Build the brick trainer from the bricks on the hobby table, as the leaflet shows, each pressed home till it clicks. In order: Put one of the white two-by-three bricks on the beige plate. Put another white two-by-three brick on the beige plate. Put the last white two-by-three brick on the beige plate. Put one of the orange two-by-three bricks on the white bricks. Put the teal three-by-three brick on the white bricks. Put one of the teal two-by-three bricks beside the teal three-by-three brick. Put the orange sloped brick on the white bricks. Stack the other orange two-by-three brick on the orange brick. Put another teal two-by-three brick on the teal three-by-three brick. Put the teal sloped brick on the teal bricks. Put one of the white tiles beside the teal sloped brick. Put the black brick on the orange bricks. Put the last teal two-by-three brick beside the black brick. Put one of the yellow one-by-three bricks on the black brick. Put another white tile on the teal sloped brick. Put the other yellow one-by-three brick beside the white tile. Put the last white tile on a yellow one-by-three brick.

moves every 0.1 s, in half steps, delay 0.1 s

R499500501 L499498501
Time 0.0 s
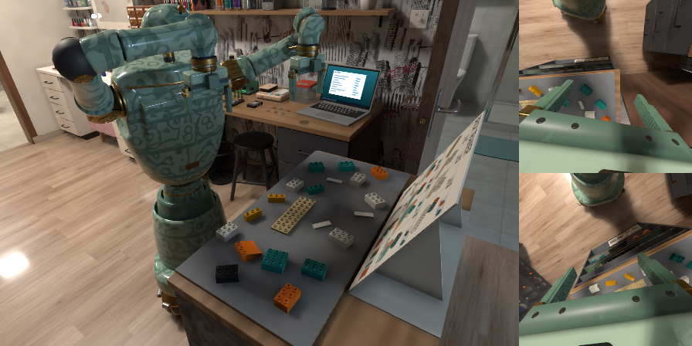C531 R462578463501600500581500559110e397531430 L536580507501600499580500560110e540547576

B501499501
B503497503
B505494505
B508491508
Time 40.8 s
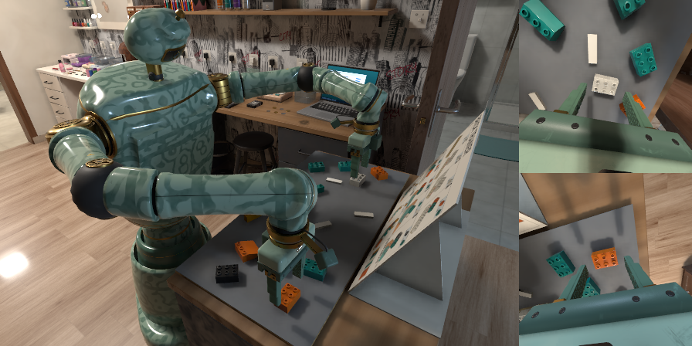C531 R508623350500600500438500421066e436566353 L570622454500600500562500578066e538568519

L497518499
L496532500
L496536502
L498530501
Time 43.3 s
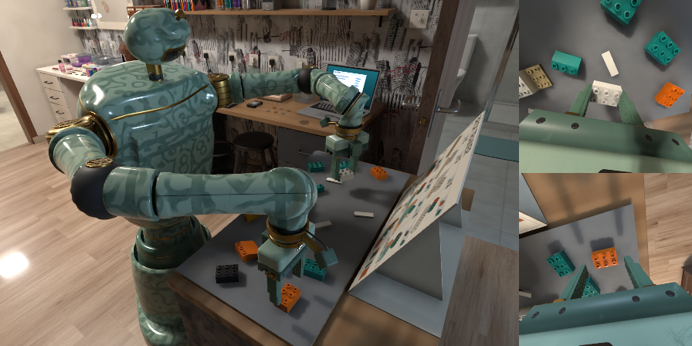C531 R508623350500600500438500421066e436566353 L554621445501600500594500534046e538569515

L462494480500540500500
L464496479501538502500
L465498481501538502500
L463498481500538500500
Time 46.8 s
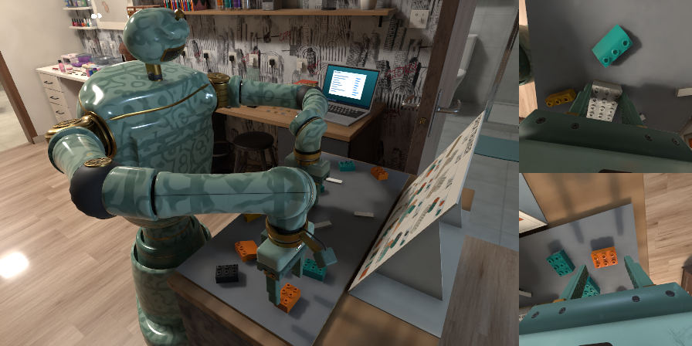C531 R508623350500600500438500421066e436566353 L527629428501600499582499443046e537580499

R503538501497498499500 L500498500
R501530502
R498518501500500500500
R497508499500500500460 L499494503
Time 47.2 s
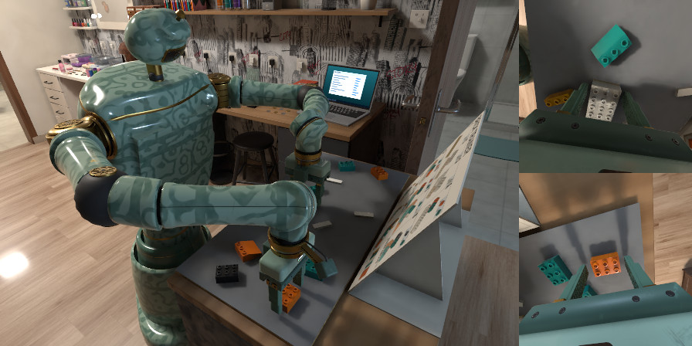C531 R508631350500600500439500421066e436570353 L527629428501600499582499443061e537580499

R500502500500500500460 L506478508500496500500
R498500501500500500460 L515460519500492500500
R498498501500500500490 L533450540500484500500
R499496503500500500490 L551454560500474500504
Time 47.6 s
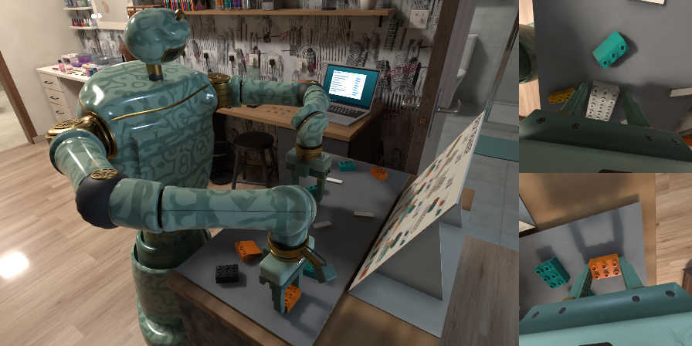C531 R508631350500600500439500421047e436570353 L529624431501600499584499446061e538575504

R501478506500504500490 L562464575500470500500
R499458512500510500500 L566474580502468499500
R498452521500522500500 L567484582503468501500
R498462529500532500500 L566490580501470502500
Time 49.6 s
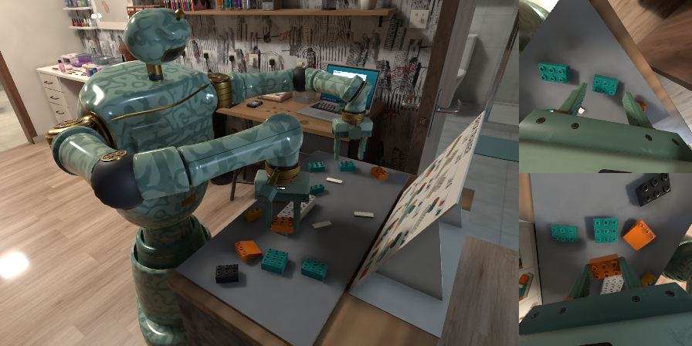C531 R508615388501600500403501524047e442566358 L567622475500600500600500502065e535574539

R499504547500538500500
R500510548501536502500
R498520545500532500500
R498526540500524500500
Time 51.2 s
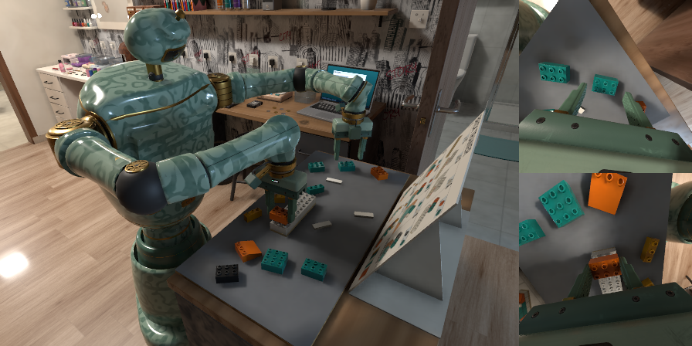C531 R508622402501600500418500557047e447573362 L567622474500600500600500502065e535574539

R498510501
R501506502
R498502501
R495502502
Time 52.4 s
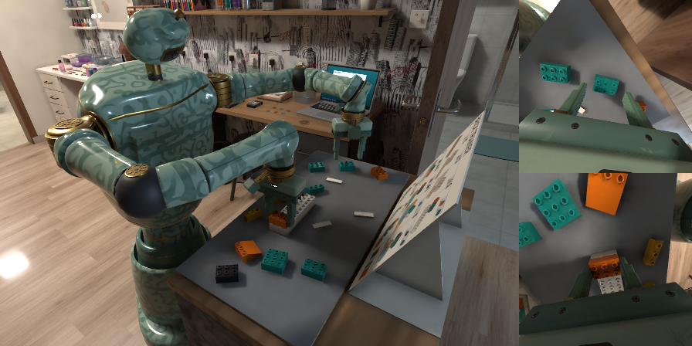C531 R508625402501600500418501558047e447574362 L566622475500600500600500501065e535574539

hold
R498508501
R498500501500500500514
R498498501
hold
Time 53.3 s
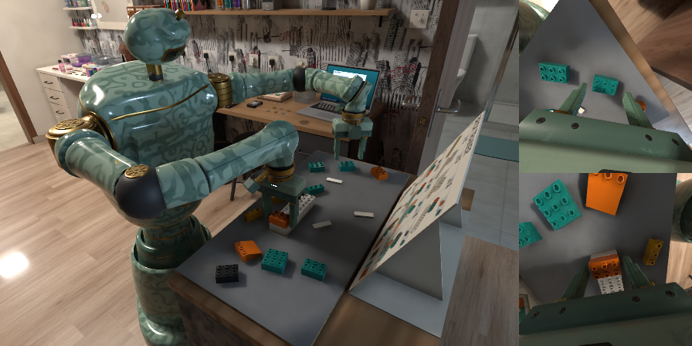C531 R508624401501600500418501557061e446573361 L567622475500600500600500502065e535574539

R491458449500486500500
R486464425498480501497
R483476409498476501500
R483492407499476503500
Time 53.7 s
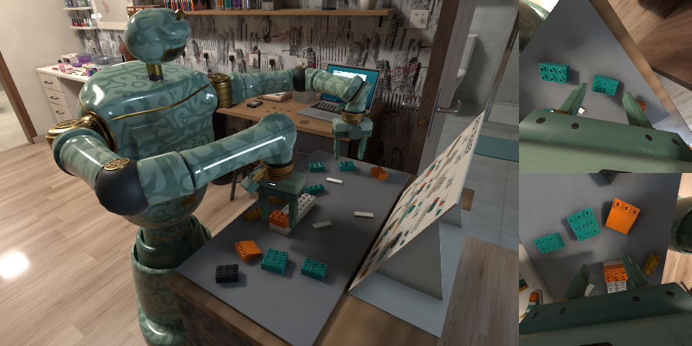C531 R505616387501600500411501546058e440567356 L567622474500600500600500501065e535574539

R486516419501480502500
R488534440500486500500
R492532467498492501500
R497518488
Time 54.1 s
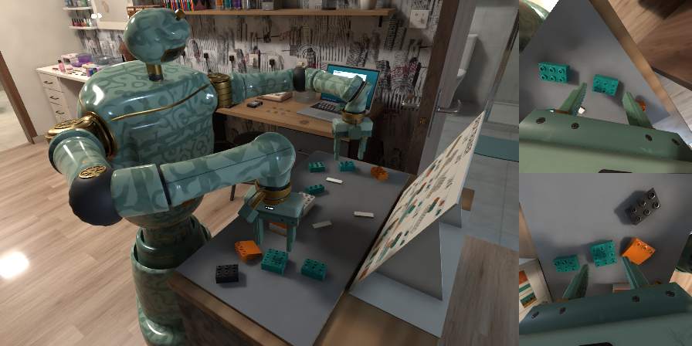C531 R503621374500600500407500536058e434569351 L567622474500600500600500502065e535574539

R500506500
hold
hold
hold
hold
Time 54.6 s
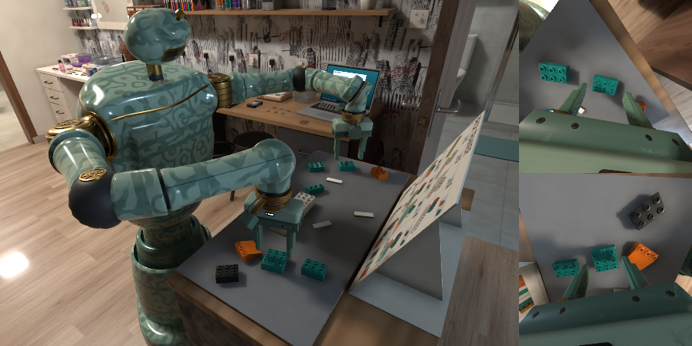C531 R503622374500600499407500536058e434570351 L567622474500600500600500502065e535574539

R498506495
R494514487502500499500
R495522489
R498526496
R498528501
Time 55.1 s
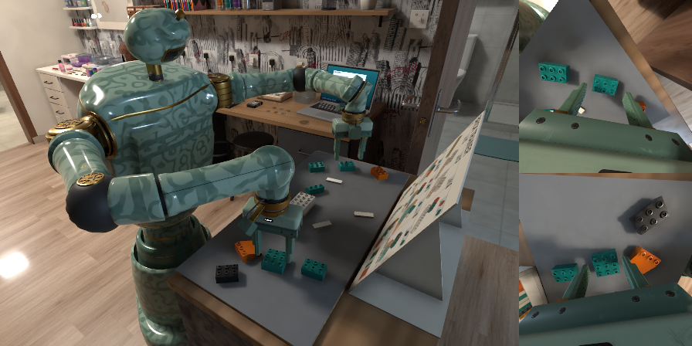C531 R503627372500600500407500536058e433572350 L567622474500600500600500501065e535574539

R498528501
R497520499
R500510500
hold
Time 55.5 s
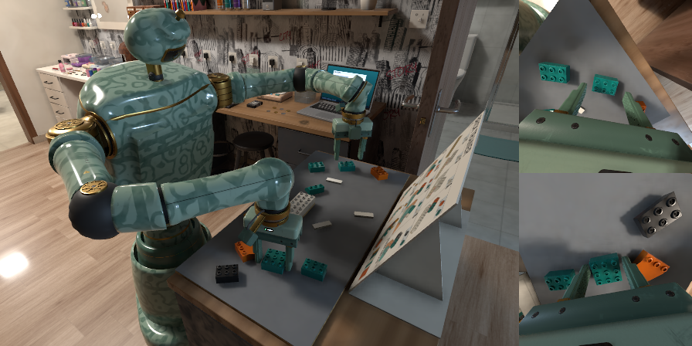C531 R503631372500600500407500536058e433575350 L567622474500600500600500502065e535574539

hold
R498498501500500500460
R498498501500500500460
R498498501500500500460
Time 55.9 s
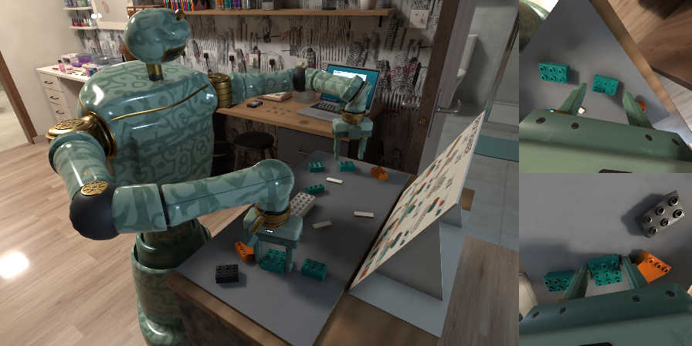C531 R503631372500600500407500536047e433575350 L567622474500600500600500502065e535574539

R498500501500500500490
R498496501500500500490
R499476503500502500490
R502454510
R509434529500506500500
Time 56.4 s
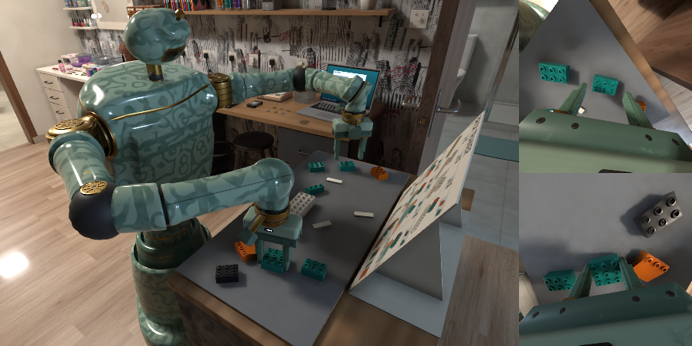C531 R503627373500600500407500537046e433572351 L567622474500600500600500502065e535574539

R516428550500512500500
R519432568500516500500
R522442580500516500500
R526458587500514500500
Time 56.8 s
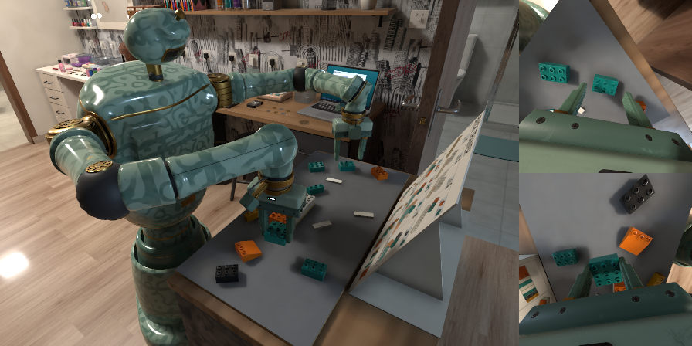C531 R506614383500600500410500544046e440565357 L567622474500600500600500502065e535574539

R528474593500514500500
R527498595500514500500
R524520588499514498500
R516548565499512498500
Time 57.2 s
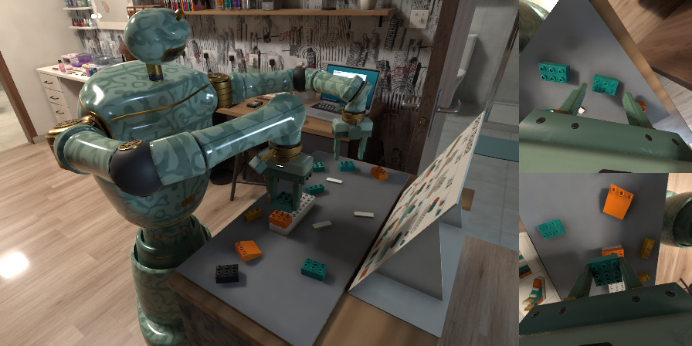C531 R512611402500600500415500553046e451565367 L567622475500600500600500502065e535574539

R510562537502510499500
R503550516
R500526504
hold
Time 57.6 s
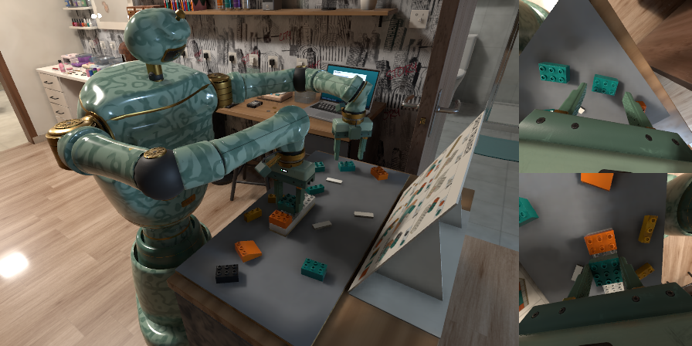C531 R514621410500600500419500558046e453571370 L567622474500600500600500501065e535574539

hold
hold
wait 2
R497504497499500498500
R493510494
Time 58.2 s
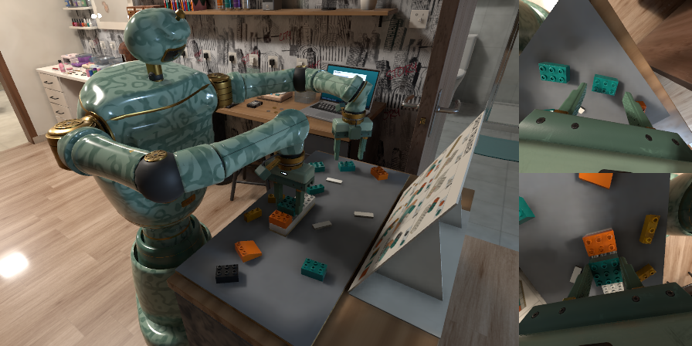C531 R514622409500600500419500558046e453572369 L567622475500600500600500502065e535574539

R492510493
R493506494
R495502498
hold
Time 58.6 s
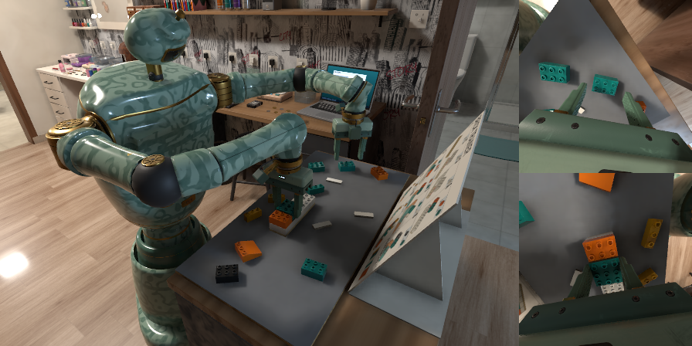C531 R513624408501600500419501558046e452573368 L567622474500600500600500502065e535574539

R500500500
R504504498
R502516499e501516502
R500526500e500524500
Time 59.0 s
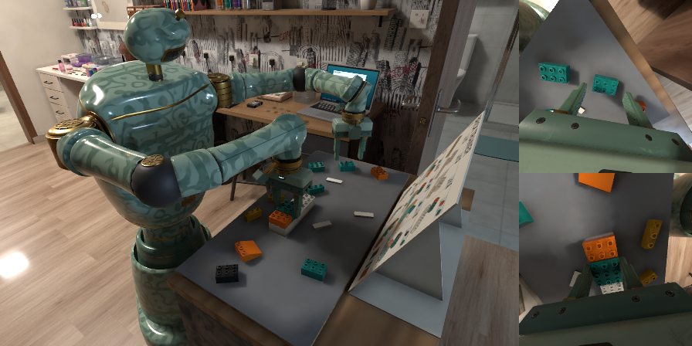C531 R513624408500600500419500558046e452573368 L566622475500600500600500502065e535574539

R498528501
hold
hold
hold
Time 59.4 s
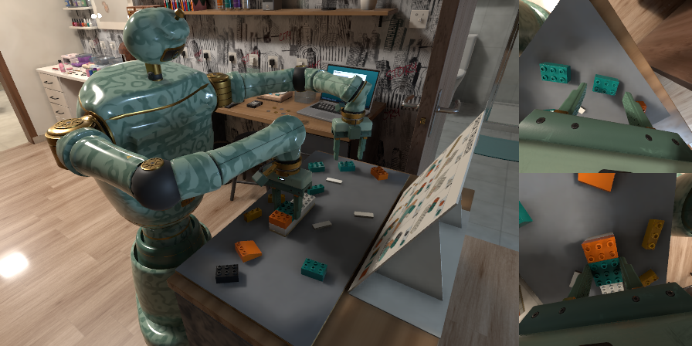C531 R513625408501600500419501558046e452575368 L566622475500600500600500501065e535574539

R500526500
R500530500
hold
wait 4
R498514501 L500518500
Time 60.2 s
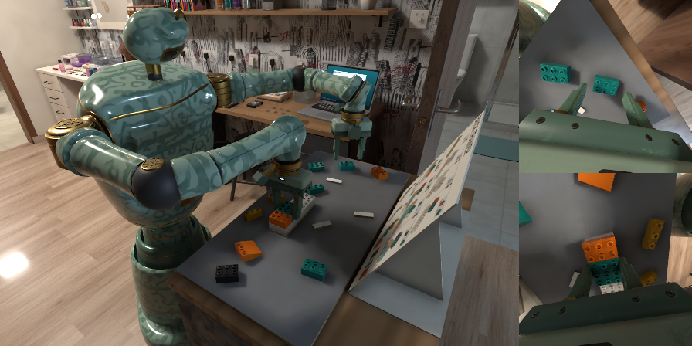C531 R513625408501600500419501558046e452575368 L566622475500600500600500502065e535574539

R498502501500500500515 L500536500498498501500
R498498501 L500542500
L498530501
L496520502
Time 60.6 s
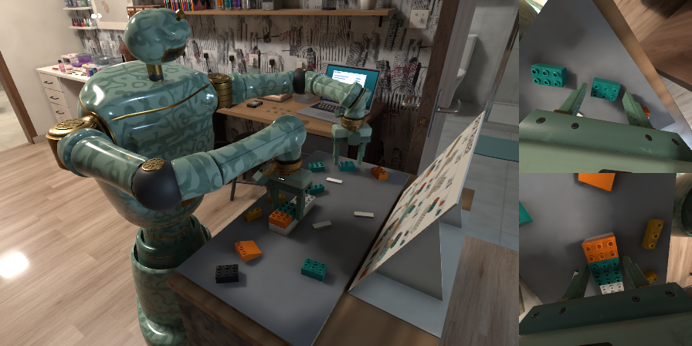C531 R513625408501600500419501558061e452574368 L566629475500600500600500502065e534577539

R497496499 L498510501500500500460
R493476490500506500500 L498504501500500500460
R483454477500512500500 L498500501500500500460
R465450450500522500500 L498498501499500498490
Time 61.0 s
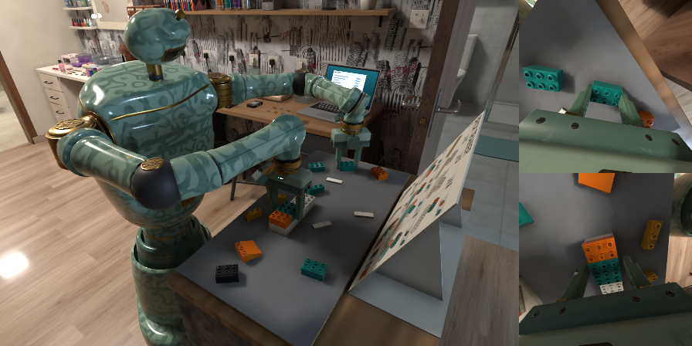C531 R511620406501600500421501561061e450572366 L566631475500600500600500502046e534578539

R446460423500532500504 L497494499500500500490
R435478409501536502500 L494476492502502499490
R431492404499538503500 L485454481502506499500
R431504404499538503500 L463446455500516500500
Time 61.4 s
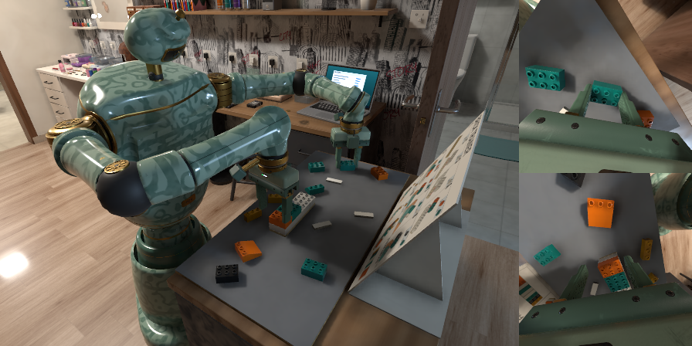C531 R501615391501600500435501576065e436570353 L565628474500600500600500501046e535576538

R434512407501536502500 L441452432500526500500
R445522422501528502500 L430466417500530500500
R459526442499518503500 L428476412501530502500
R478516470498508501500 L426486413501530502500
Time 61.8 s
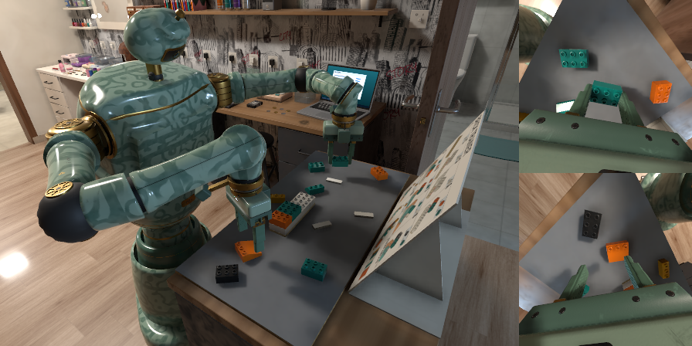C531 R488618373501600500454500589065e421573344 L554619459501600500599499483046e538572527

R491506491 L426490413498532501500
L425494411498532501500
L425498411498530501500
L425502411498530501500e494508408
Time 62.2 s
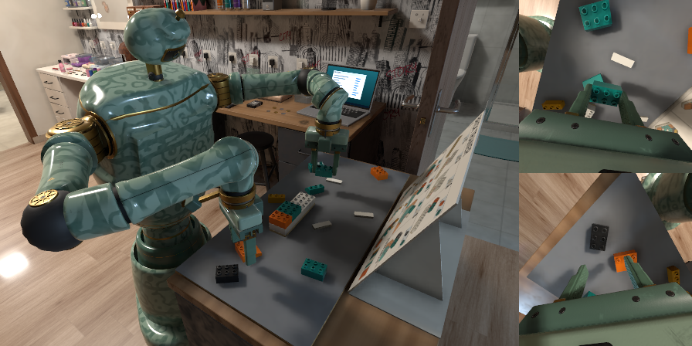C531 R487619371501600500456501590065e420573343 L538617440500600500592500462046e538571509

L427506414498530501500e489512411
L432512421500526500500e484514415
L440518430499520498500
L465516456497510499500
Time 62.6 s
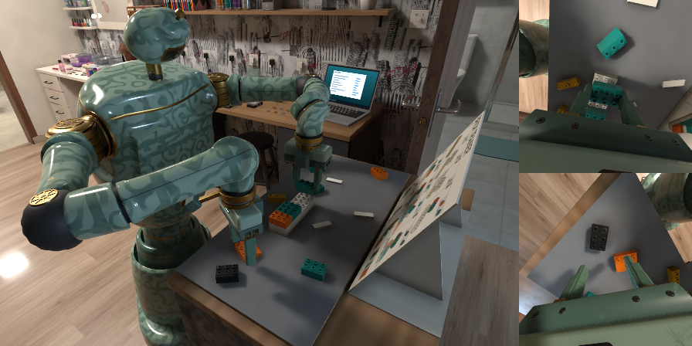C531 R487619371500600500456501590065e420573343 L524619423500600501583500444046e535573491

L486514484
hold
hold
hold
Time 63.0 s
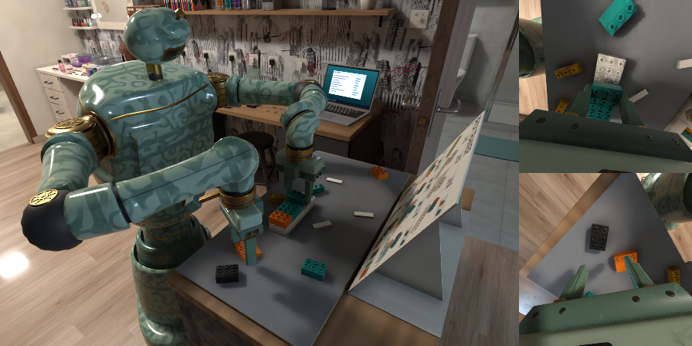C531 R487619371500600500456501590065e420573343 L521621419500600500581500442046e535574490

hold
hold
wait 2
L495506498
L492512497502498499500
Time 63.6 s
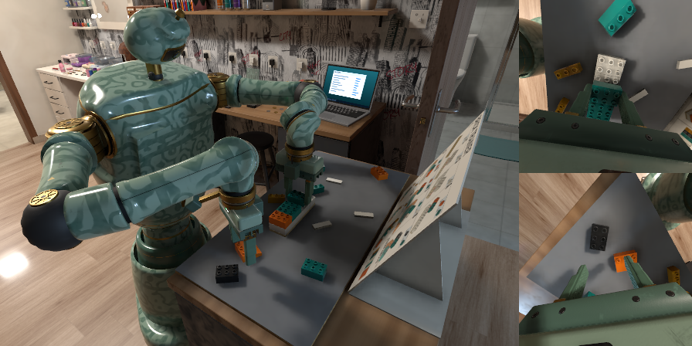C531 R487619371500600500456501590065e420573343 L521621419500600500581500442046e535575489

L493510494
L496506495
L495502498
L495502502
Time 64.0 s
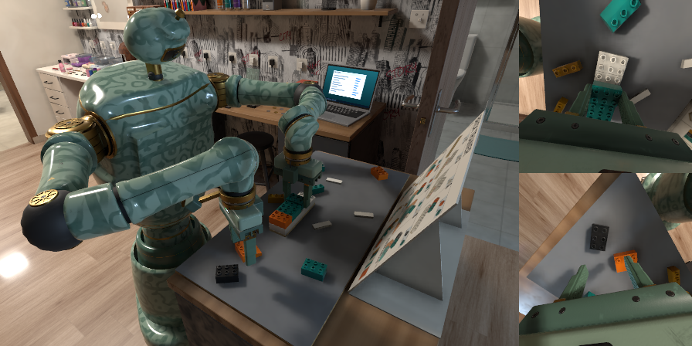C531 R487619371500600500456501590065e420573343 L520624418501600501582500443046e534575488

L498500501
L504502498
L504512498
L501522502
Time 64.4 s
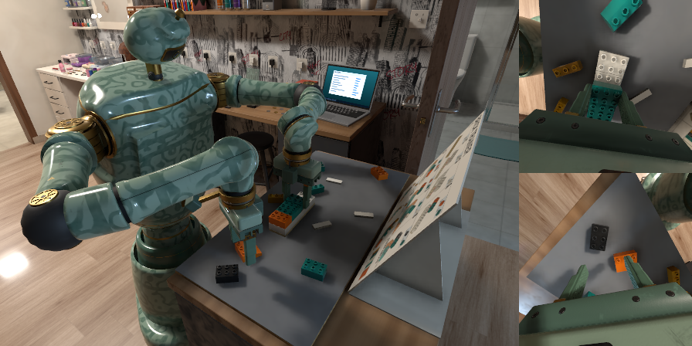C531 R487619371500600500456501590065e420573343 L520624418500600501582500443046e534576488

L499524503
L499520503500500500500
hold
hold
R503496521 L499508503
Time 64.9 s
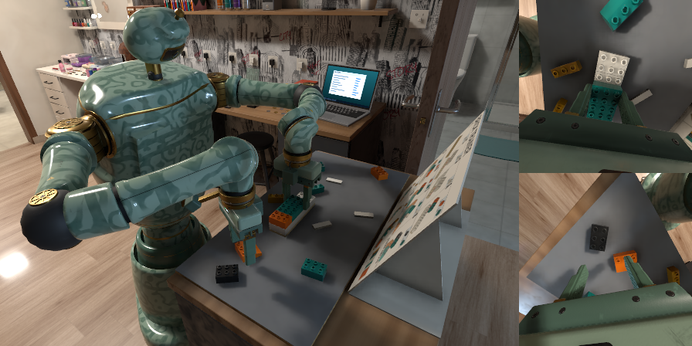C531 R486619371500600500456501590065e420573343 L520625418500600500582500443046e534576488

R506496543 L498500501500500500515
R508504558500502500500 L498498501
R507514560
R503516540
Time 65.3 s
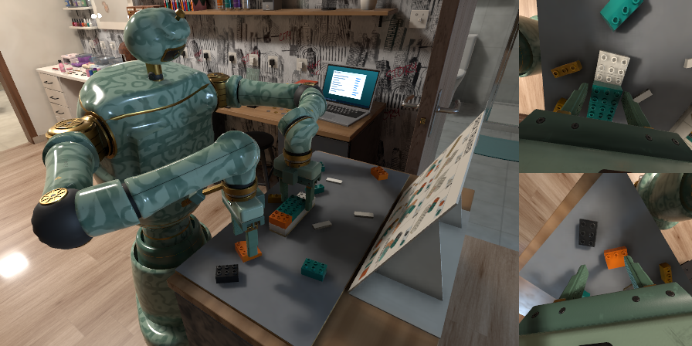C531 R488620380500600500457501590065e425575346 L519625418500600500582500443061e534576488

R500512515 L501494502
L503478503500494500500
L506460504500484500500
L513454510500474500500
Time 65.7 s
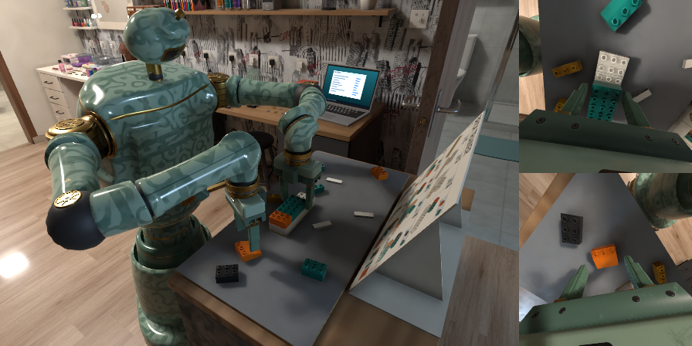C531 R488622383500600500457500590065e426576346 L520622418500600500583500445061e534573489

L519456513500466500505
L527462516500462500500
L531468521500460500500
L535474524500460500500
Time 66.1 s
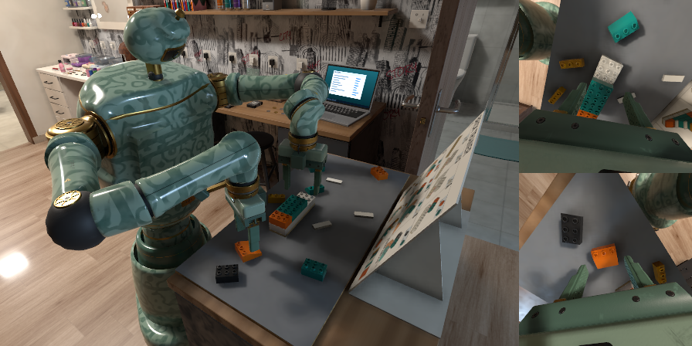C531 R488622383500600500457500590065e426576346 L524613421500600500594500467066e535565493

L537478525500460500500
L540482526502462499500
L540486526502462499500
L541490528500462500500
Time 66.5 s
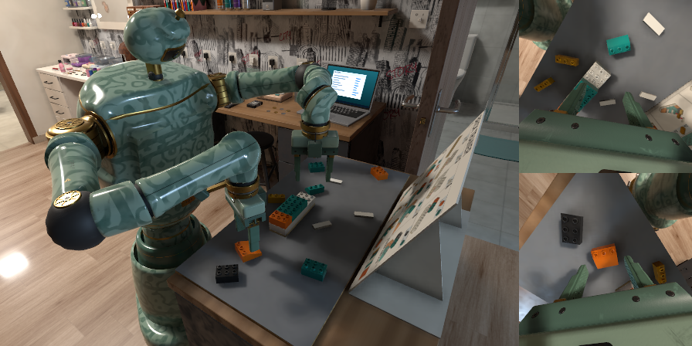C531 R488622383500600500457500590065e426576346 L534609427500600500600500498066e536561498

L540492526500462500500
L541494528500462500500
L541496528500460500500
L543498527500460500500
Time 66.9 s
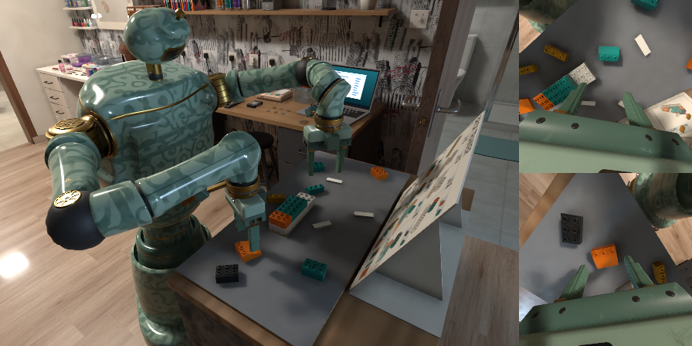C531 R488622383500600500457500590065e426576346 L541608432500600500597500523066e537559504

L541500528502462499500
L541500528501462497500
L541502528499462498500
L541502528500462500500
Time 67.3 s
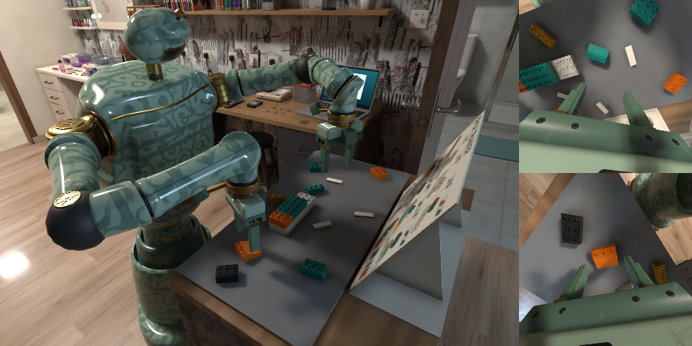C531 R488622383500600500457500590065e426576346 L550608437500600500587500549066e537558509

L541504528500462500500
L540504526500462500500
L541506528500460500500
L540508526500460500500
